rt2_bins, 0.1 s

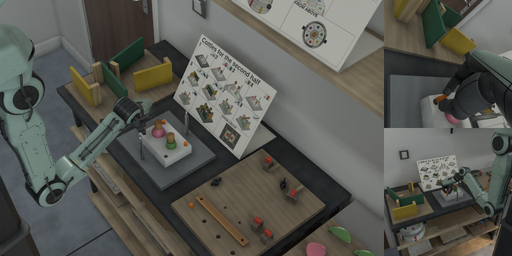R 509 35 100, 16 -9 -98, 77 63 7, 1, tips 19 41 149, 21 70 150, 8 54 76, -14 51 67. Camera -315 -942 1434, 51 46 -73, 67 -75 0

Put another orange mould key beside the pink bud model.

0 128 128 127 128 128 128 255 128 128 128 128 128 128 128 128 128 128 128 128
